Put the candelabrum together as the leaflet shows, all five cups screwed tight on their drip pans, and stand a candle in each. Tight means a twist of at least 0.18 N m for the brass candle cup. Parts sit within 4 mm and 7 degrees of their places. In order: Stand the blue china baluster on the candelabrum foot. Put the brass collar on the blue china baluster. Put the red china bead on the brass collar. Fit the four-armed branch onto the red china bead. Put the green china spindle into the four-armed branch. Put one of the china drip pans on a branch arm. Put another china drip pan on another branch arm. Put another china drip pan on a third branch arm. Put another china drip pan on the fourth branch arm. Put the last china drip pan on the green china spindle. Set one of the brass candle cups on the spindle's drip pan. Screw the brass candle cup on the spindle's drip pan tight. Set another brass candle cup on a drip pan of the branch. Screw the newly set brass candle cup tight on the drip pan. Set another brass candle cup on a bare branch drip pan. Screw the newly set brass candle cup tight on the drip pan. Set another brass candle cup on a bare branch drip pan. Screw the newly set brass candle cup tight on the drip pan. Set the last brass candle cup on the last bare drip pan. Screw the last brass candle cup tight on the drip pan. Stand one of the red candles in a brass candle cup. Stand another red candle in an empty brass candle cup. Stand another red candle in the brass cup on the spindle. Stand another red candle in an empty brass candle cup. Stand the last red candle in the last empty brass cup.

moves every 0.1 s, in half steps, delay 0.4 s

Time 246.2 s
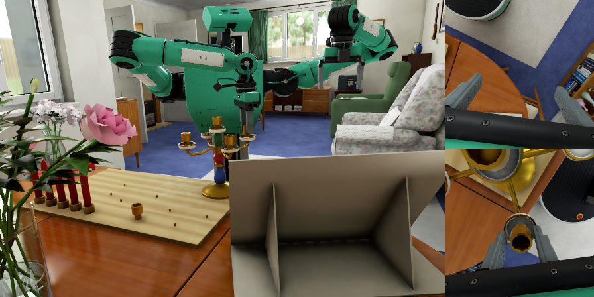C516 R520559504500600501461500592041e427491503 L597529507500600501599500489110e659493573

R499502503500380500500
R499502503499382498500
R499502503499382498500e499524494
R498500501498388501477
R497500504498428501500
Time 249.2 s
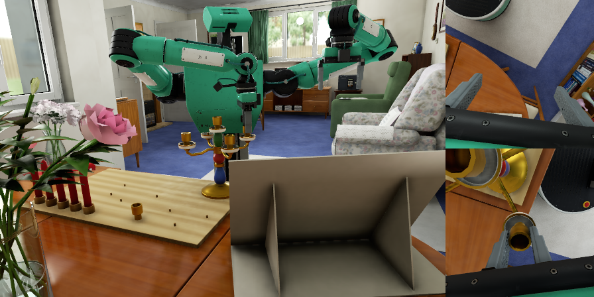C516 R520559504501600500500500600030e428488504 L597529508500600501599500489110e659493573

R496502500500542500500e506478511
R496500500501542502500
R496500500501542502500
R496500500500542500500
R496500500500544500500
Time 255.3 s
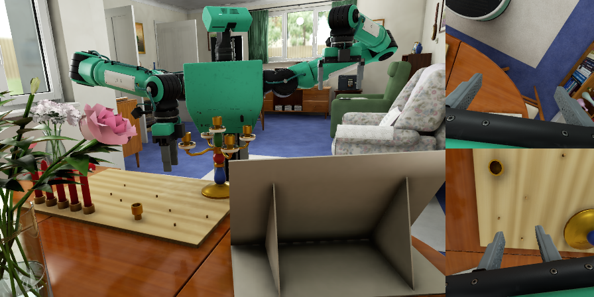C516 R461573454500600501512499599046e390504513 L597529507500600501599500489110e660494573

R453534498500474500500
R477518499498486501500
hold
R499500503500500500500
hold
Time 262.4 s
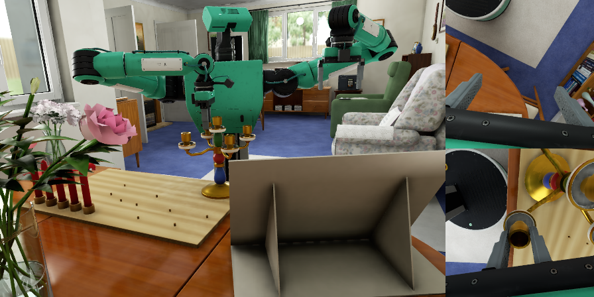C516 R486558520500600500484500401029e393502512 L597529508500600501599500489110e659493573

R497506499500624500500e503460514
R496506497500622500500
R495506498500622500500e505458518
R494506497500622500500
R494506497500622500500e508456519
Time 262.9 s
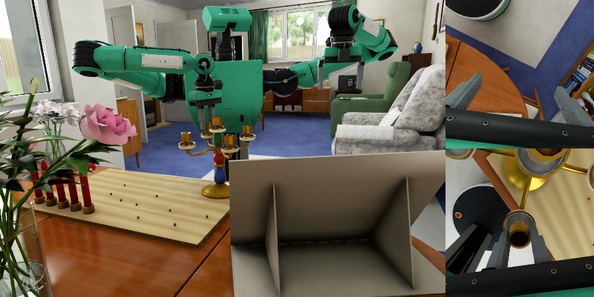C516 R486558520500600500426500432029e393495514 L597529508500600501599500489110e659493573

R496506497500624500500
R496506497500622500500e510454519
R495506498500622500500
R495506498500622500500e513452525
R494506501500622500500
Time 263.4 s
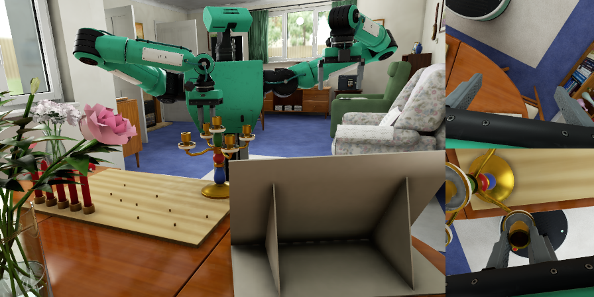C516 R486558520500600500410500545029e395485517 L597529508500600501599500489110e659493573

R494506501500622500500e517450527
R494506501500622500500
R495506503500622500500e523448531
R496506505500622500500e528446535
R496506505502622499500e529446537
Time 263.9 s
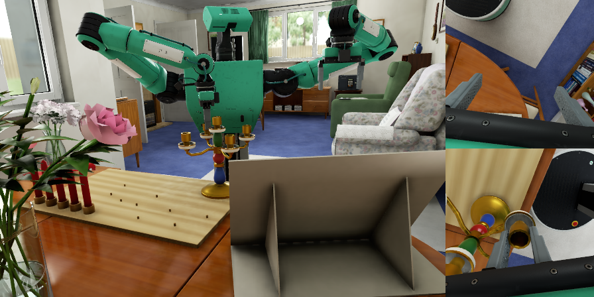C516 R486558520500600500499500600029e398473523 L597529508500600501599500489110e659493573

R497506506502622499500
R497506506502622499500e537446539
R498506508502622499500
R499506507502622499500
R499506507502620499500e532468530
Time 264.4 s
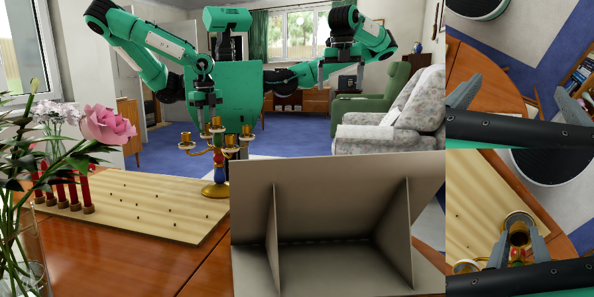C516 R486558519500600500583500556029e404460530 L597529507500600501599500489110e659493573

R501506506502622499500e517484518
R501508506501614497511
R503506505501574497500
hold
R501504502500506500500
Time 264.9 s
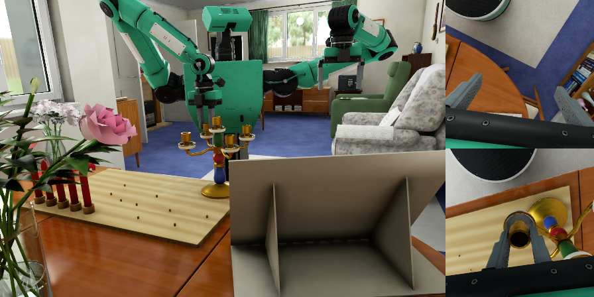C516 R485558519500600500582500442029e414448540 L597529507500600501599500489110e659493573

R496502502500492500500
R496502502500452500500
R498502501500408500500
R498502501500386500500e446552454
R498502501499380498500
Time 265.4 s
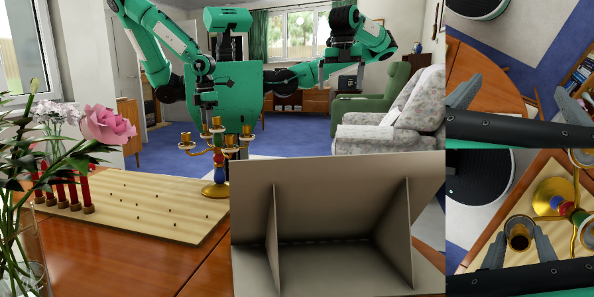C516 R486559520500600500539500408040e418445543 L597529508500600501599501489110e659493574

R497502504500380500500e457552462
R497502504498380501500
R499502503498382501500e469548469
R498504501500382500500
R498504501500382500500e476548472
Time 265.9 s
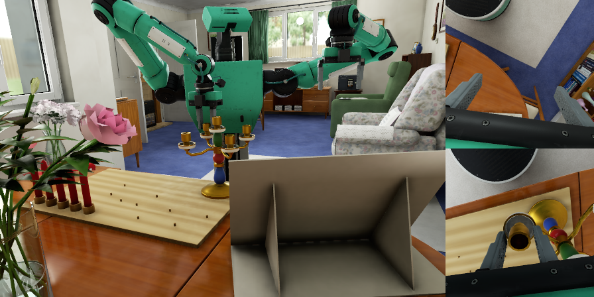C516 R486559520500600501592500462040e407455534 L597529507500600501599500489110e659493573

R498502501500380500500
R499502503498380501500e481542478
R498502501498382501500
R497502504500382500500e486538483
R496502502500380500500
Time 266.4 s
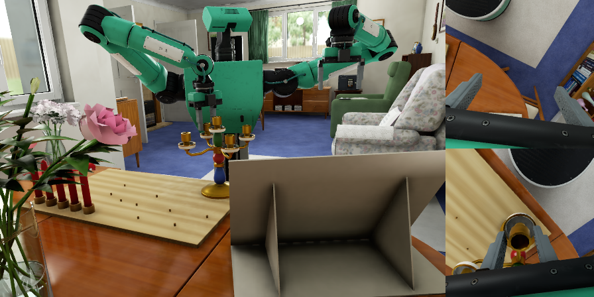C516 R485559520500600501577500564040e399469525 L597529507500600501599500489110e659493573

R498502501500380500500e489538483
R499504503498380501500
R499502503498380501500e492534486
R499502503500382500500
R498502501500382500500e493534488
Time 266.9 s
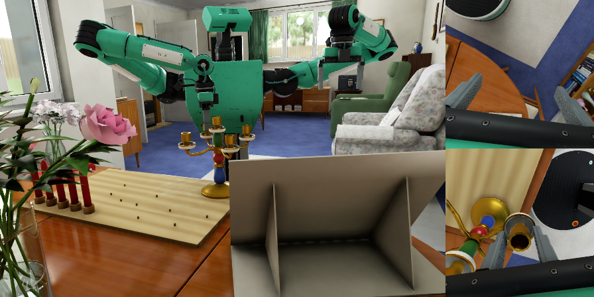C516 R485558520500600500478500598040e395481519 L597529507500600501599500489110e659493573

R498504501500382500500
R499502503500380500500e494532489
R499502503500380500500
R498502501499380498500e494528494
R498502501499388498477
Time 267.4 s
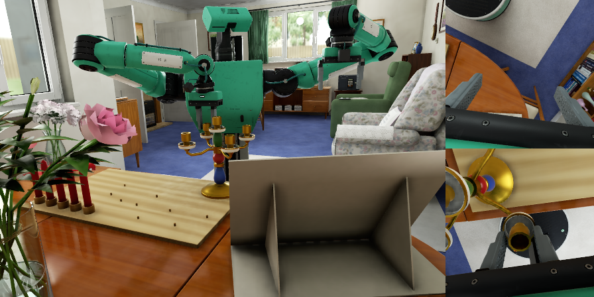C516 R485559520500600500403500526040e394492515 L597529507500600501599500489110e659493573

R497502504500428500500
hold
R496502502500496500500
hold
hold
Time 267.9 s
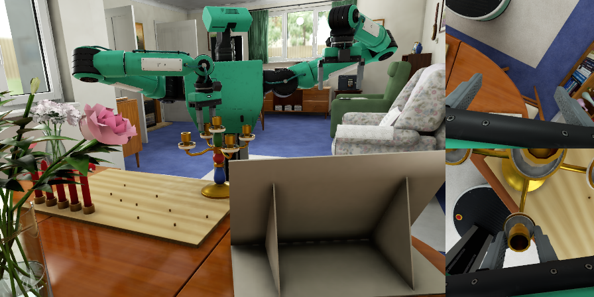C516 R485559520500600500431500428037e393501512 L597529507500600501599500489110e659493573

R498502501500550500500
R498502501500598500500e503466510
R498502501500620500500
R499502503500620500500e505458513
R499502503500620500500
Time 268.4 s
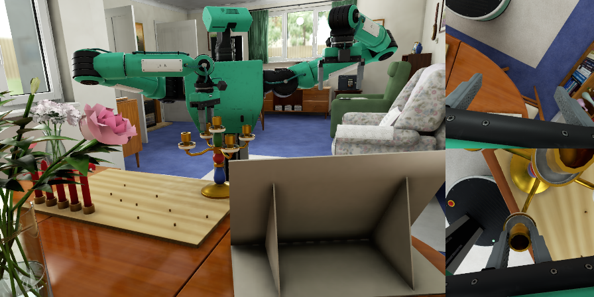C516 R486559520500600500438500422030e393502511 L597529507500600501599500489110e659493573

R499502503500618500500e503460514
R499502503500620500500
R499502503500620500500e509458516
R499502503500620500500
R499502503500620500500e508456519
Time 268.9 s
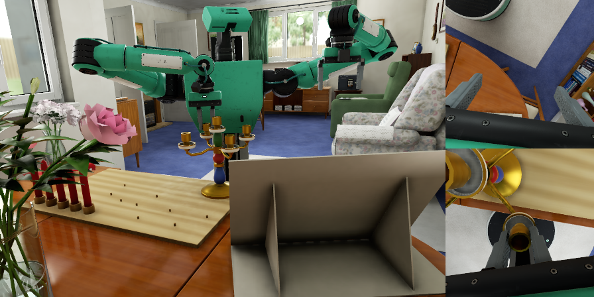C516 R485559520500600500401500517030e393493514 L597529507500600501599500489110e659493573

R499502503500618500500
R499502503500620500500e509454520
R499502503502620499500
R499502503500618500500e513452525
R499502503500618500500
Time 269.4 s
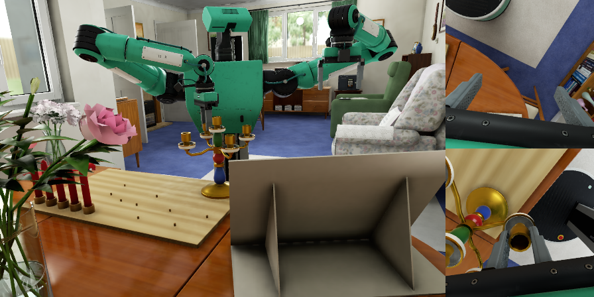C516 R485559520499600500470500595030e395483518 L597529507500600501599500489110e659493573

R499502503500620500500e518450529
R499502503499620498500
R501502502499620498500e523448533
R500502500500618500500
R500502500500620500500e531446536
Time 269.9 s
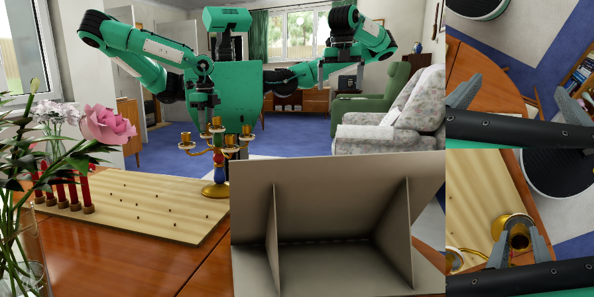C516 R485559520499600501570500571030e399472523 L597529508500600501599500489110e659493573

R498502501500618500500
R498502501498620501500e540442544
R498502501498618501500e547440550
R499502503498610501510
R498502501498570501500
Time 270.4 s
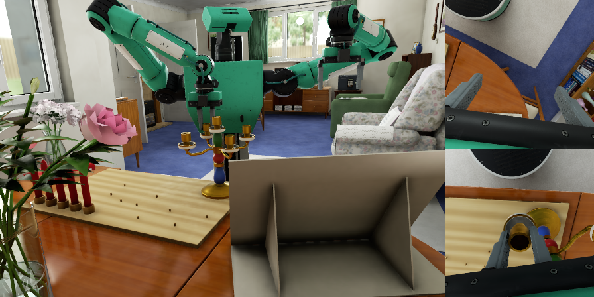C516 R485559520500600501598500481030e405459531 L597529508500600501599500489110e659493573

R498502501498526501500
hold
R496502502500492500500
R499500503500452500500e474520485
R499502503500408500500
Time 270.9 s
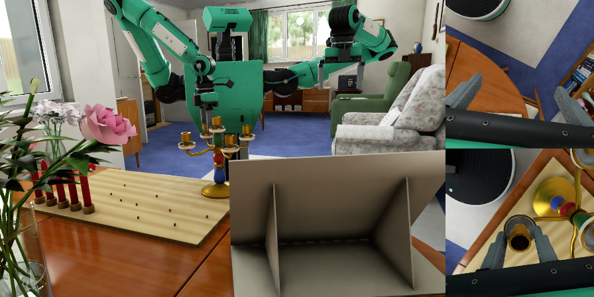C516 R486559520500600500540500408040e416447541 L597529508500600501599500489110e659493573

R498502501500384500500e448550458
R496502500499380498500
R499502503499380498500e459552463
R499504503500382500500
R499502503498382501500e472548470
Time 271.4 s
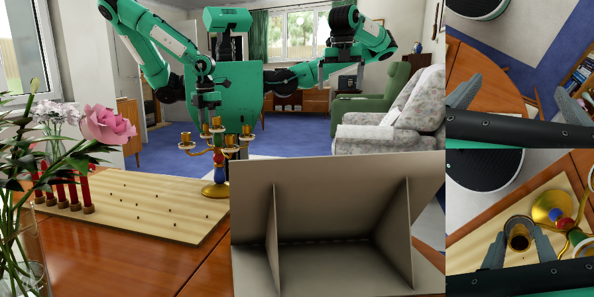C516 R486559520500600501575500434040e412451537 L597529508500600501599501489110e659493573

R496502502498382501500
R496502502498380501500e478546476
R498502501500382500500
R499502503500382500500e484544479
R499502503500382500500
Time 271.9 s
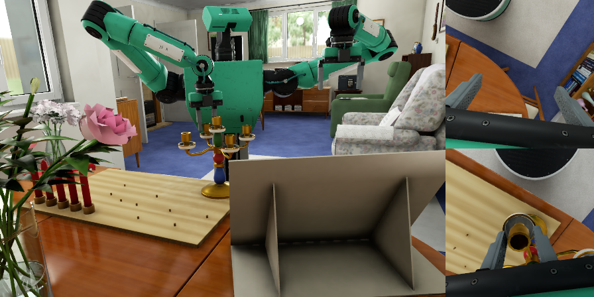C516 R485559520500600500593500537040e402465527 L597529507500600501599501489110e659493573

R499502503498380501500e488538482
R498502501498380501500
R496504502498382501500e490536485
R496504502500382500500
R499502503500380500500e492534486
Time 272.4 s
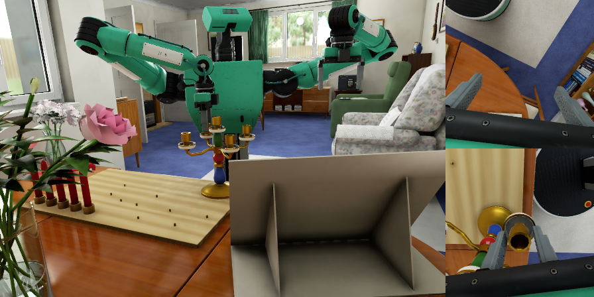C516 R486559520500600500511500599040e396478521 L597529507500600501599500489110e659493573

R499502503500382500500
R499502503498382501500e496532488
R498502501498380501500
R498502501500380500500e495530491
R498502501500382500500
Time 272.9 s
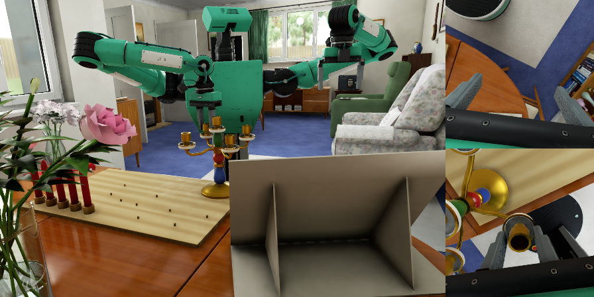C516 R485559520500600500417500555040e394489516 L597529507500600501599500489110e659493573

R499502503500382500500e494532489
R499502503500388500477
R499502503500428500500e500514496
hold
hold
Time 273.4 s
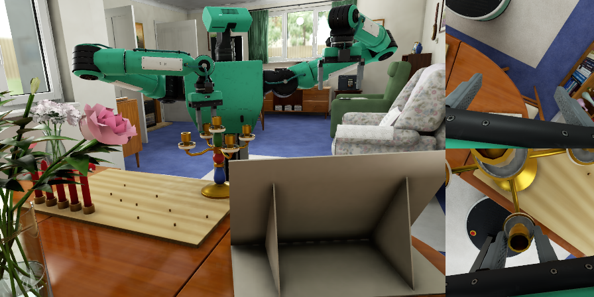C516 R485559520500600500412500452040e393498513 L597529507500600501599500489110e659493573

hold
hold
R498502501499548498500
R498502501499596498500e497470511
R498502501500618500500
R498502501500620500500e502460512
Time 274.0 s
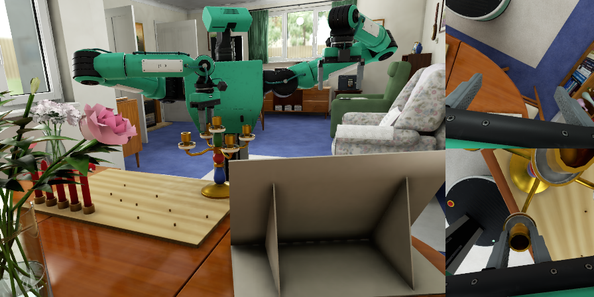C516 R486559520500600500440500420029e393502511 L597529507500600501599500489110e659493573

R498502501500620500500
R498502501500620500500e503460514
R498502501500620500500
R498502501500620500500e504458516
R498502501500620500500
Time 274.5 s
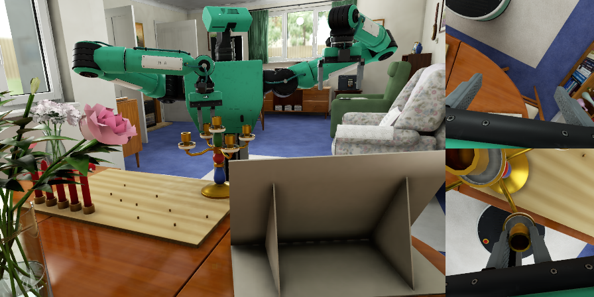C516 R486559520500600500400500495029e393496513 L597529508500600501599500489110e659493573

R499502503500620500500e508456519
R499502503500618500500
R499502503500618500500e511454521
R498502501500620500500
R498502501500620500500e512454523
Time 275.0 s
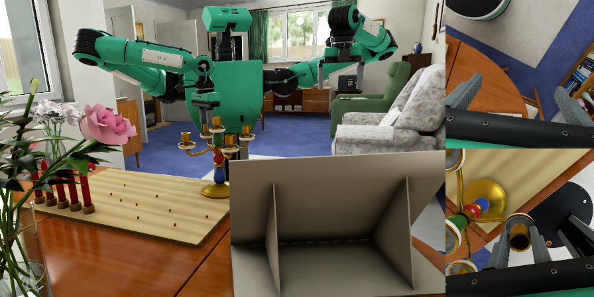C516 R485559520500600500450500587029e394486517 L597529508500600501599500489110e659493573

R498502501500620500500
R499502503500620500500e519450526
R499502503500618500500
R499502503500620500500e523448533
R499502503500620500500
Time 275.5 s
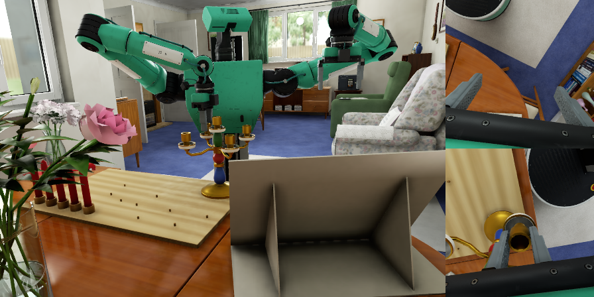C516 R485559520500600500544500590029e397475522 L597529508500600501599500489110e659493573

R499502503500620500500e529446537
R499502503500618500500
R499502503500618500500e536444542
R499502503500618500500
R499502503500612500511e545446546
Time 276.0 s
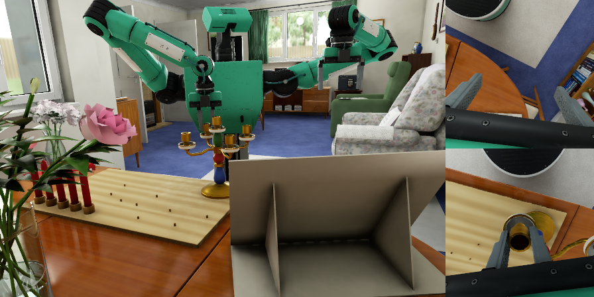C516 R485559520500600501600500491029e403463529 L597529507500600501599500489110e659493573

R498502501498570501500
R498500501498526501500
hold
R498502501499492498500
R498502501499452498500
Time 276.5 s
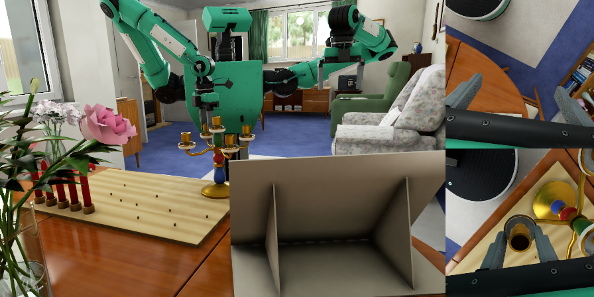C516 R485559520500600501550501413041e414449539 L597529507500600501599500489110e659493573

R499502503500410500500
R496502502500388500500e453550459
R498502501498384501500
R499502503498382501500e463550465
R499502503500382500500
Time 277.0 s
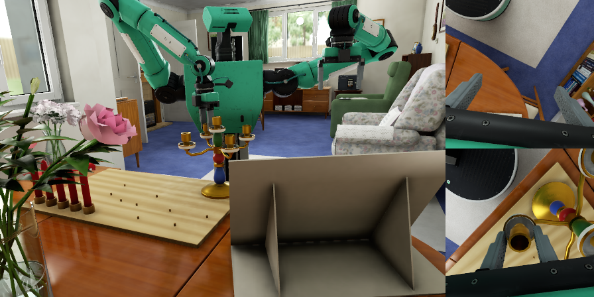C516 R486559520501600500559500419040e413449539 L597529508500600501599501489110e659493573

R498502501500382500500e469550471
R496502502500384500500
R497502504498384501500e480544475
R498504501498384501500
R498504501500384500500e484542479
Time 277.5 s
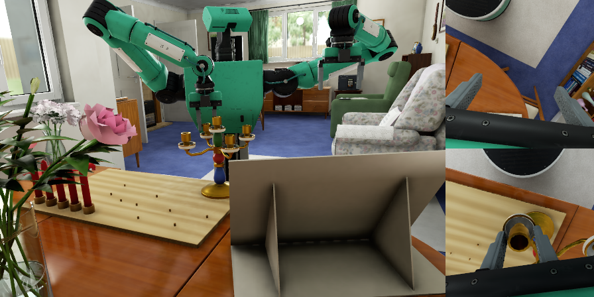C516 R486559520500600501599500513040e403463528 L597529508500600501599501489110e659493573

R498502501500382500500
R499502503500384500500e486538483
R499502503500384500500
R498502501498384501500e492534486
R498502501498382501500
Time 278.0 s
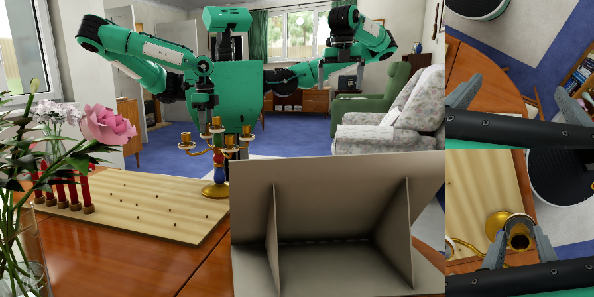C516 R485559520500600500546500589040e397476521 L597529507500600501599500489110e659493573

R499502503500382500500e491534487
R497502504500382500500
R497502504500384500500e493530490
R499502503500384500500
R500502500499382498500e495530491
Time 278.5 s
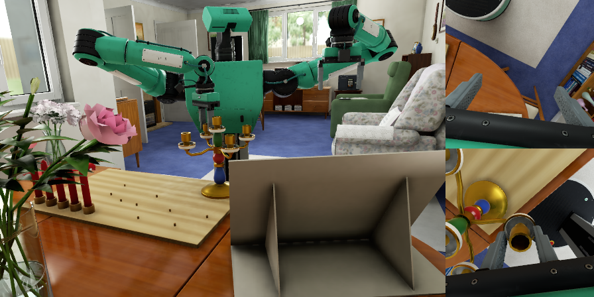C516 R485559520499600500444500583040e395486517 L597529507500600501599500489110e659493573

R498504501499390498477
R497502504500430500500
R497502504498474501500
hold
hold
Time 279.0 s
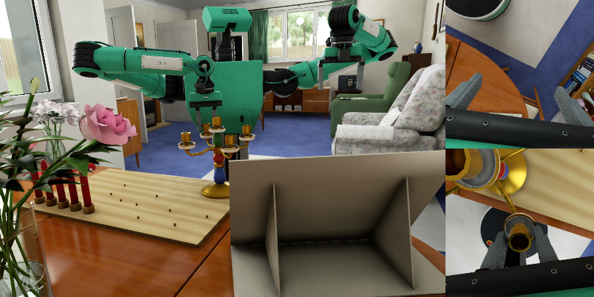C516 R486559520500600500402500481040e393496513 L597529507500600501599500489110e659493573

hold
R497502504500548500500
R496502502500594500500e501466511
R497502504500614500500
R499502503500616500500e502462512
R499502503500618500500e503460514
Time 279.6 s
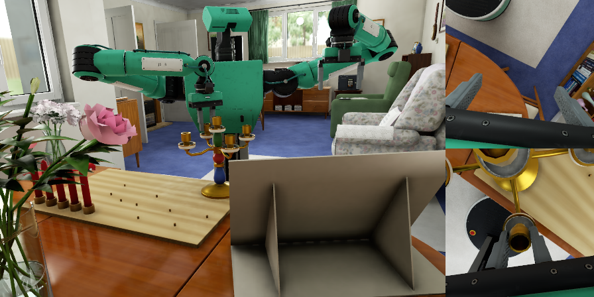C516 R486559520500600500408500460030e393499512 L597529507500600501599500489110e659493573

R499502503500618500500
R499502503500616500500e504458516
R499502503500616500500
R499502503500616500500e506456519
R499502503500614500500
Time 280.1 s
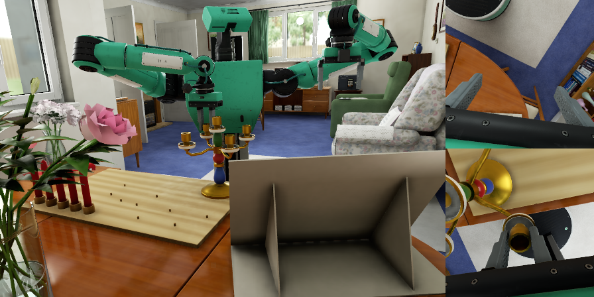C516 R485559520500600500415500552030e394490515 L597529507500600501599500489110e659493573

R499502503500614500500e509456520
R499502503500610500500
R498502501500588500500
R498502501499560498500e506474515
R498502501499546498500
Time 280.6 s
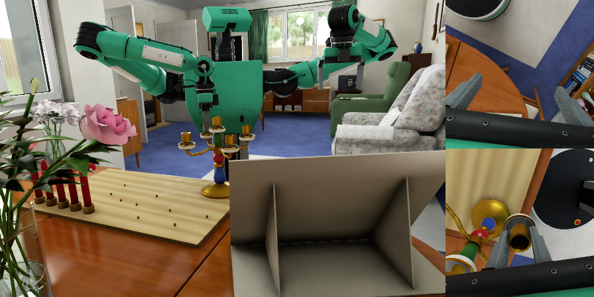C516 R485559520499600500503500600030e396480519 L597529508500600501599500489110e659494573

R498502501500542500500
R498500501500542500500
R498500501500542500500
R498500501500542500500e506478515
R498500501500542500500
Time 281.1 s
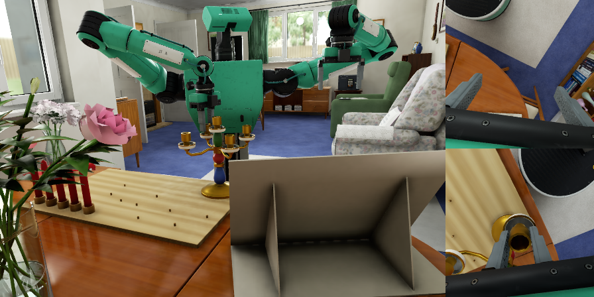C516 R485560520500600500568500573030e399473523 L597529508500600501599500489110e659493573

R498500501500542500500
R498500501500542500500
R498500501500542500500
R498500501500542500500e509478516
R498500501499542498500
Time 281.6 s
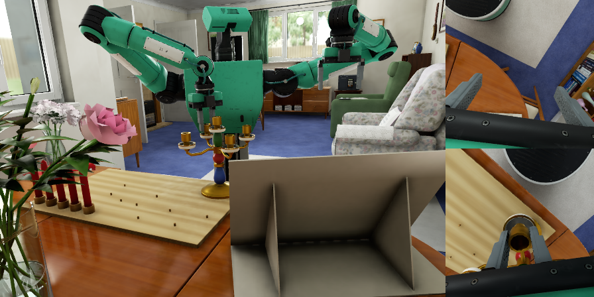C516 R485560520500600501591500542030e400468525 L597529508500600501599500489110e659493573

R498500501499540498500
R498500501500532500500
R498502501500488500500
hold
hold
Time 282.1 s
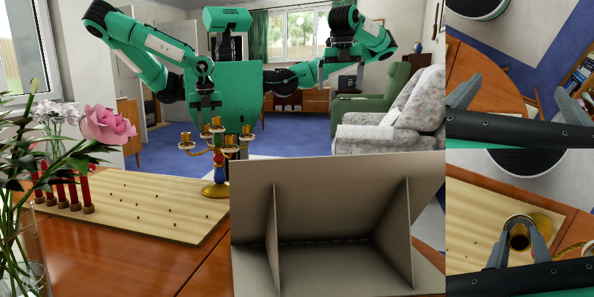C516 R485560520500600501600500504030e403464528 L597529508500600501599500489110e659493573

hold
hold
R499502503500520500500
R499502503500536500500e510478515
R499502503500528500500
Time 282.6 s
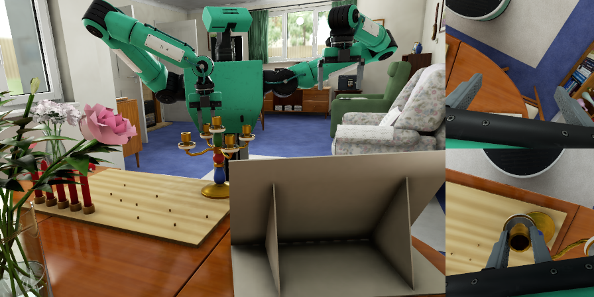C516 R485560520500600501600500502030e403464528 L597529507500600501599500489110e659493573

hold
hold
R499502503499520498500
R499502503499536498500
R499502503500528500500
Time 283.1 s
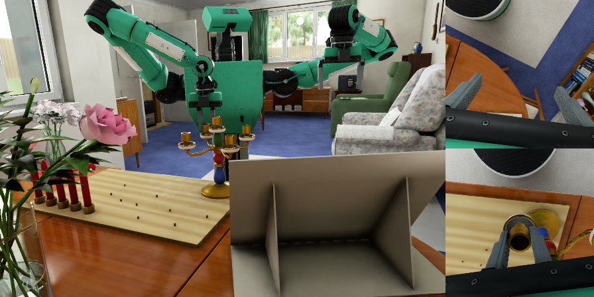C516 R485560520500600501599500485030e404461529 L597529508500600501599500489110e659493573

R498502501
hold
hold
R498502501500512500500
R498502501500520500500
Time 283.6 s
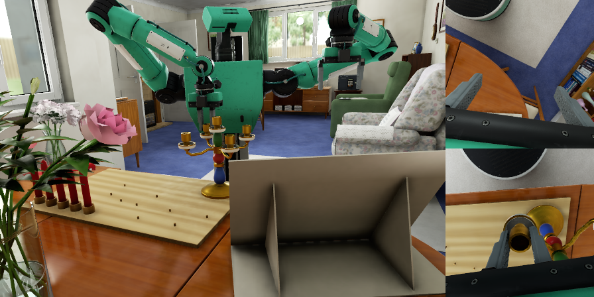C516 R485560520500600501595500470030e405460531 L597529508500600501599500489110e659493573

R498502501500516500500
hold
hold
R498502501500504500517
hold
hold
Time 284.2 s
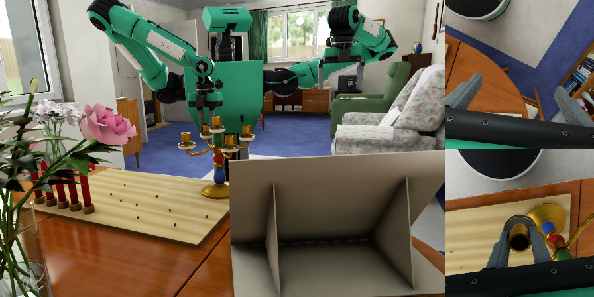C516 R485560520500600501592500461029e406459531 L597529508500600501599500489110e659493573

hold
hold
hold
R496476502499500498500
R490452499499498498500e471488531
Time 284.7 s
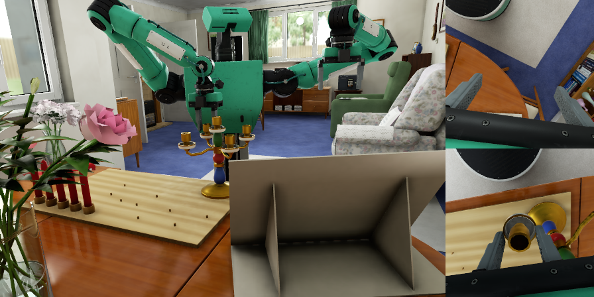C516 R485560520500600501591501459046e406459531 L597529507500600501599500489110e659493573

R476432490499496498500e454490541
R463430481500494500500e442500540
R438456465500490500500e431518533
R420492452500488500494e426534522
R411512448500486500500e427544517
R408516447500486500500e433546518
